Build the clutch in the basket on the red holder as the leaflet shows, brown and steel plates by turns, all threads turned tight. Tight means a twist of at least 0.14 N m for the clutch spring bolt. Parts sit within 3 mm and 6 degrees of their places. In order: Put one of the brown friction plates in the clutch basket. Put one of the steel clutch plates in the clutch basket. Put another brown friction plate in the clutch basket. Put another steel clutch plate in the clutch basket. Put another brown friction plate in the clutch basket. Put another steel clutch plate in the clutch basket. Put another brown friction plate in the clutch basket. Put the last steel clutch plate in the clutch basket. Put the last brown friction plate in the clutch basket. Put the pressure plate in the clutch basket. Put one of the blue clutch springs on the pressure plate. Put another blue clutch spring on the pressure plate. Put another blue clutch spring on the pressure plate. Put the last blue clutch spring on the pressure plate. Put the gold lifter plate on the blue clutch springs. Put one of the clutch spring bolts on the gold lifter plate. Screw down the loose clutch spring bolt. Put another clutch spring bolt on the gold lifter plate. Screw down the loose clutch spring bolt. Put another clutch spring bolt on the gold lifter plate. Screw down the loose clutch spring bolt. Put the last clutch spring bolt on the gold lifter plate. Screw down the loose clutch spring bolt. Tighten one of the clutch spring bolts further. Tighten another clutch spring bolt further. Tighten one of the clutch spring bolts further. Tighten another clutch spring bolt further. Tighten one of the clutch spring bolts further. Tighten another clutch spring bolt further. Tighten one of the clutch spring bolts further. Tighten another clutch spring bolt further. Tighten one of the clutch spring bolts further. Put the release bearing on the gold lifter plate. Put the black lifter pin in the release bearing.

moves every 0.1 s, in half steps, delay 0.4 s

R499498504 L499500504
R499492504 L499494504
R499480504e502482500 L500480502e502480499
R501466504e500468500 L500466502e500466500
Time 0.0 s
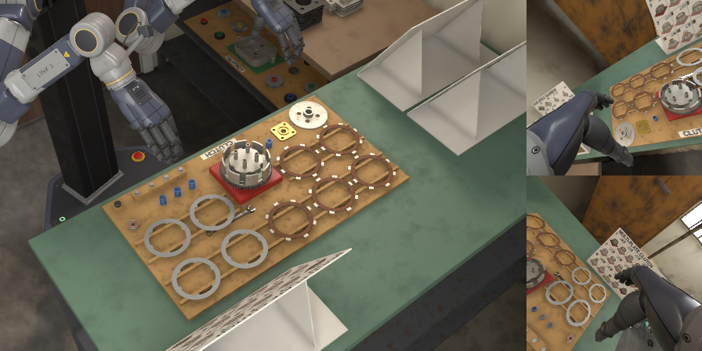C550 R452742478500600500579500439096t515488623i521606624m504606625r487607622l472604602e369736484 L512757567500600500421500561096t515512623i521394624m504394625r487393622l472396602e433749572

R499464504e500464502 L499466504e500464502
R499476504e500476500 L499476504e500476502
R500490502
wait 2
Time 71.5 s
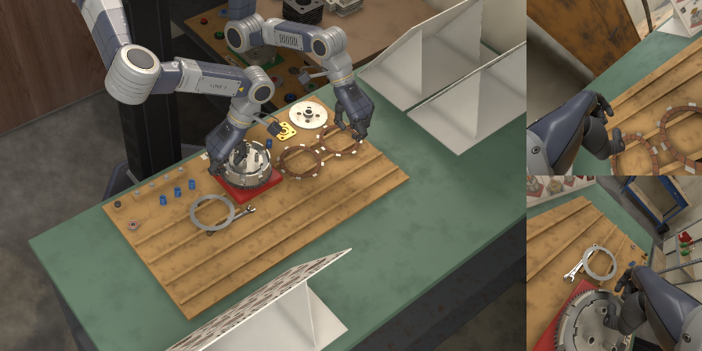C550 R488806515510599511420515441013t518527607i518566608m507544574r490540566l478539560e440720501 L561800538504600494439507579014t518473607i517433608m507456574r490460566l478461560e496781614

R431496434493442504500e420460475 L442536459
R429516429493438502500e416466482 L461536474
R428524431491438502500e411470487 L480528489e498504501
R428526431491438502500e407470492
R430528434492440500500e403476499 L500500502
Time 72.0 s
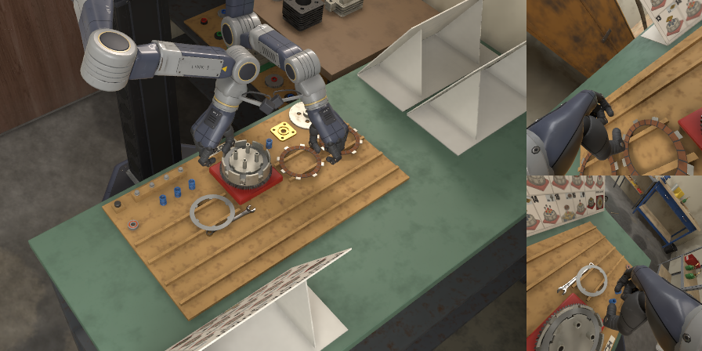C550 R479790507507599510438512423013t518527607i518566608m507544574r490540566l478539560e431707496 L545809525504600495440507579014t518473607i517433608m507456574r490460566l478461560e493781616

R429532436492440500500e381504506
R436528441492444500500e375526515
R448522452492456498500e388530522
R466514469494470499500e425528521
R486506488
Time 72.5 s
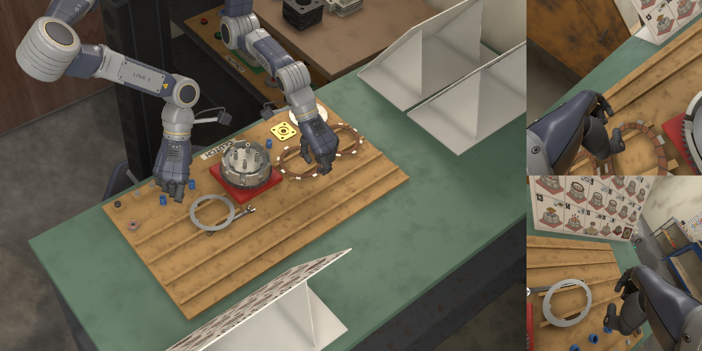C550 R462797489501600505486505401013t518527607i518566608m507544574r490540566l478539560e405698492 L541814523504600495440507579014t518473607i517433608m507456574r490460566l478461560e492781617

hold
hold
hold
hold
L500516502
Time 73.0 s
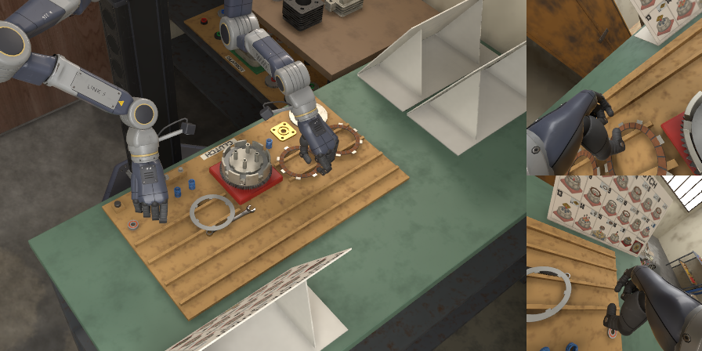C550 R450802477500600500522500402013t518527607i518566608m507544574r490540566l478539560e381704497 L541814523504600495440507579014t518473607i517433608m507456574r490460566l478461560e492781617

L501536502
L501538504
L501528502
L500514502
hold
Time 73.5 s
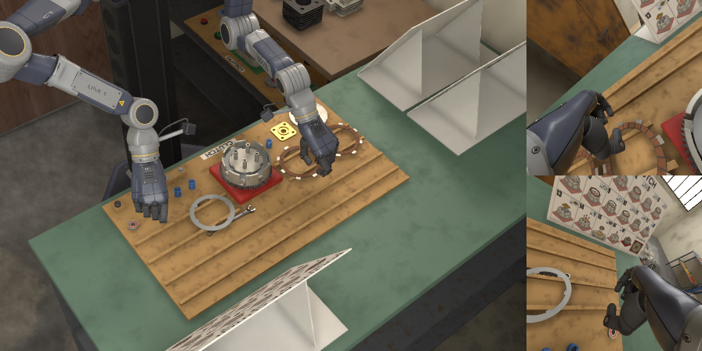C550 R450802477500600500521500402013t518527607i518566608m507544574r490540566l478539560e381704497 L541817523504600495440507579014t518473607i517433608m507456574r490460566l478461560e492781617

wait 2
Lt500496501i501506500
hold
Li501506499
Li501506499
Lt500498500i500505500
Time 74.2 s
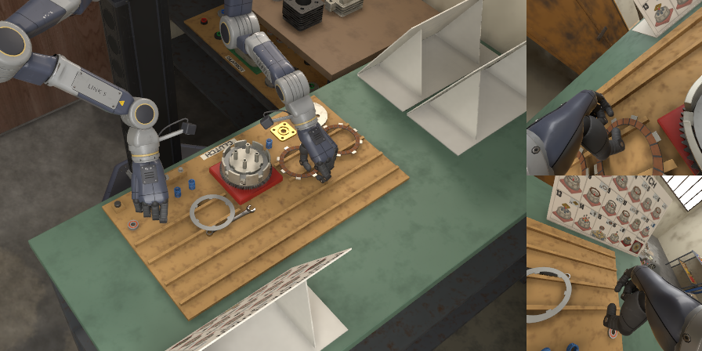C550 R450802477500600500521500402013t518527607i518566608m507544574r490540566l478539560e381704497 L541821523504600494440507579013t517473606i517433608m507456574r490460566l478461560e492781618

Lt501501500i500501500
Lt500500499i500502498m500500499r500500499l501499499
Lt501497498i501504496m500500497r500500497l501499498
Lt501495498i501505497l501500497
Li501506497m500500497r500500497l501500497
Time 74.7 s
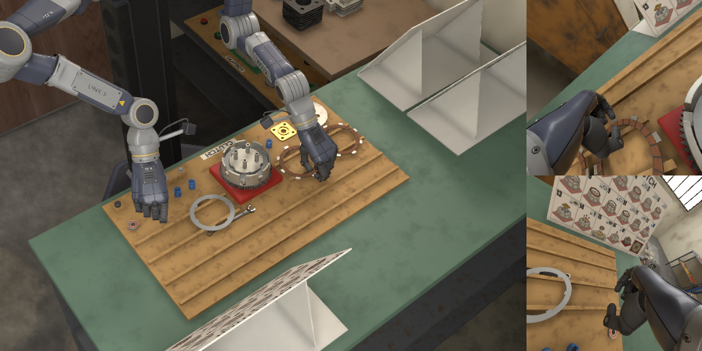C550 R450802477500600500521500402013t518527607i518566608m507544574r490540566l478539560e381704497 L541821523504600494440507579006t517469606i518440608m507456574r490460566l478461560e492781618

Lt500497499m500500497r500500497
Lm500500497r500500497l500500498
Lm500500497r500500497l500500498
hold
Lm500500497r500499497l500499498
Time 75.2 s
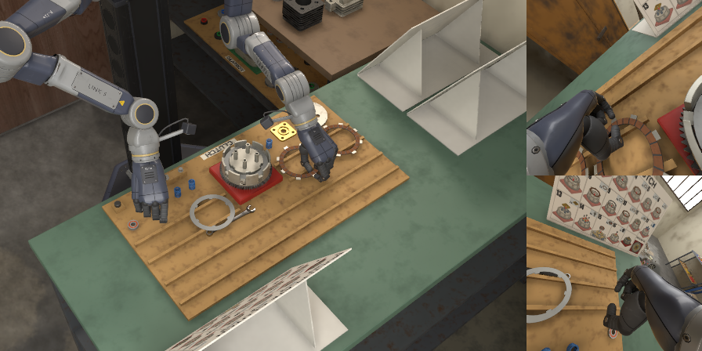C550 R450802477500600500521500402013t518527607i518566608m507544574r490540566l478539560e381704497 L541822523504600494440507579005t517468606i518439608m507456571r490460563l479461557e492781618

L500498502
L500492502m500500497r500499498l500499498
L500476502
L500452502
R500498502 L500432502t500497497m500499499r500499499l500499499
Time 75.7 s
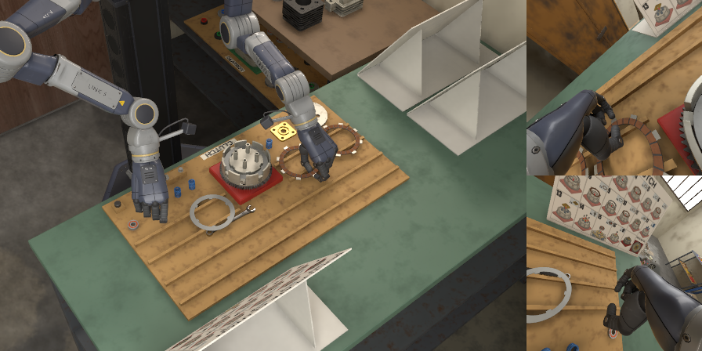C550 R450802477500600500521500402013t518527607i518566608m507544574r490540566l478539560e381704497 L541821523504600495440507579005t517468606i518439608m507456566r490459558l479460553e492781618

L501418502
L498412501
L492410500
L475422494
L448444485
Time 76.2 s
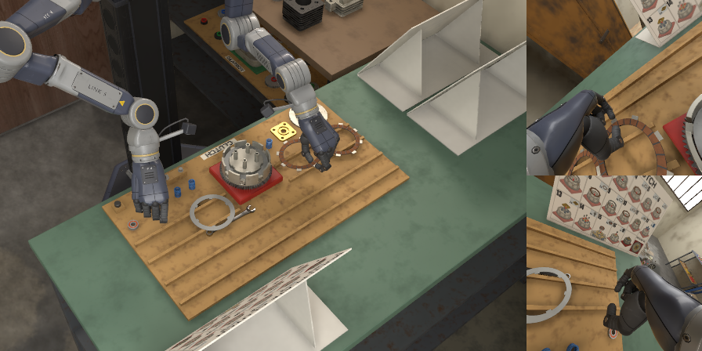C550 R450802477500600500521500402013t518527607i518566608m507544574r490540566l478539560e381704497 L541810523504600494440507579006t518468607i518440607m507456563r490458557l478459551e492781616

L427468480
L417488478
L413498475
L413500475
L421502479
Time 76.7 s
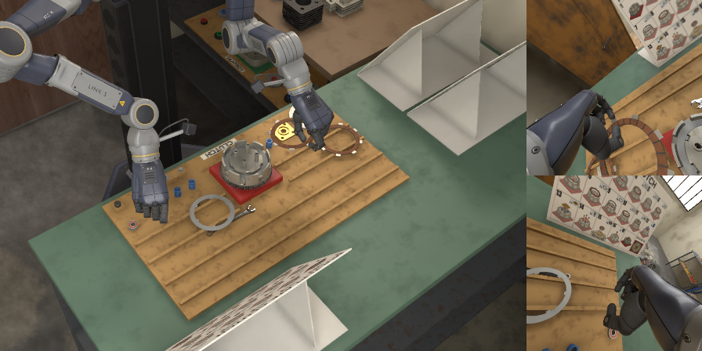C550 R450802477500600500521500402013t518527607i518566608m507544574r490540566l478539560e381704497 L533790520504600494440507579006t518468607i518440608m507455563r490458556l478458551e493779609

L434506484
L457506490
L482502498
L498500501
hold
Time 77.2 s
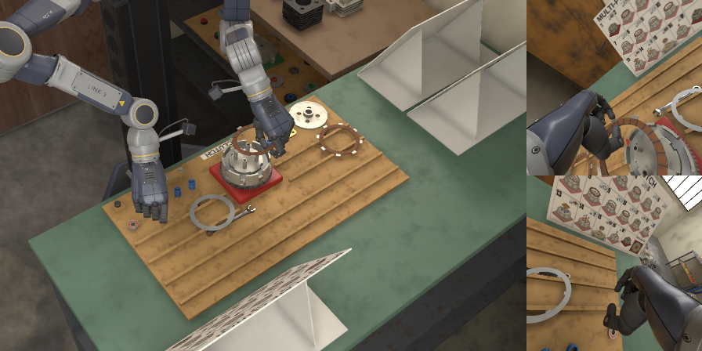C550 R450802477500600500521500402013t518527607i518566608m507544574r490540566l478539560e381704497 L512790514504600495439507579006t518468607i518440608m507455563r490458556l478458551e490778606

Lt498496497r500499499
hold
hold
L501498504
L503498505
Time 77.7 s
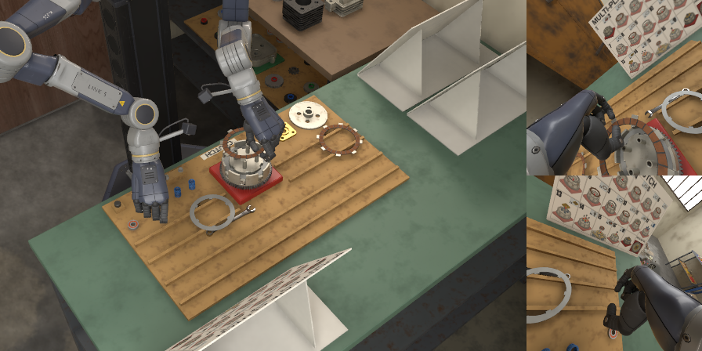C550 R450802477500600500521500402013t518527607i518566608m507544574r490540566l478539560e381704497 L506791512504600495439507579006t518468607i518440608m507455563r490458556l478458551e489778605

hold
hold
hold
L500516502499498506500
L500534500499498512500
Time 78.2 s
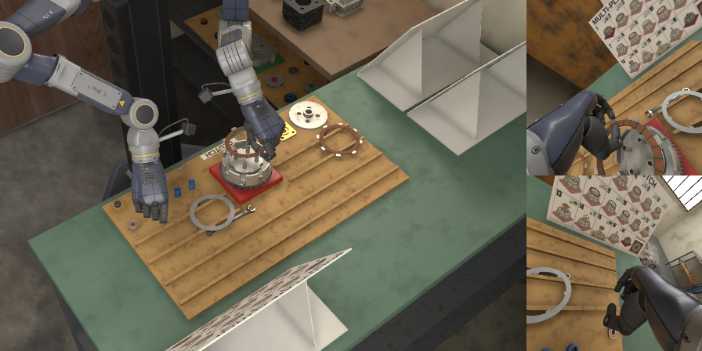C550 R450802477500600500521500402013t518527607i518566608m507544574r490540566l478539560e381704497 L506791512504600495440507579006t517468607i518440608m507455563r490457556l478458551e489778606

L500544500499498512500
L500546502498498510500
L501542504
L501534502
L500528502
L499524504
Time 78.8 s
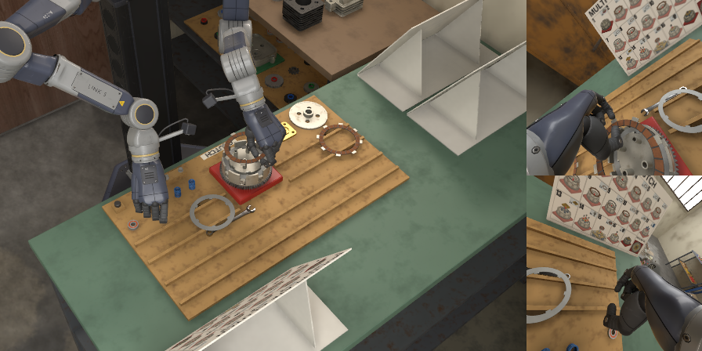C550 R450802477500600500521500402013t518527607i518566608m507544574r490540566l478539560e381704497 L506796512498600494439504579006t517468607i518440608m507455563r490457556l478458551e489779608

L500514502
hold
hold
hold
hold
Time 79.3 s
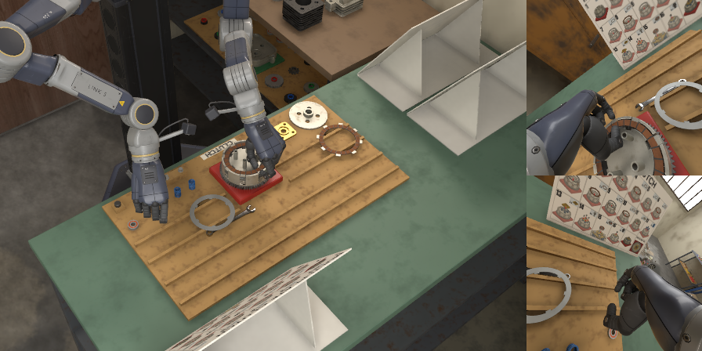C550 R450802477500600500521500402013t518527607i518566608m507544574r490540566l478539560e381704497 L506807512495600493438502578006t517468607i518440608m507455563r490457556l478458551e489780611

Lt500497497i501504499
Lt500499499i500501500
Lt500501500i500499500
Lt500503500i500498499
Lt500504500i500496499
Lt500504500i499494500m500501504r500501504l500501503
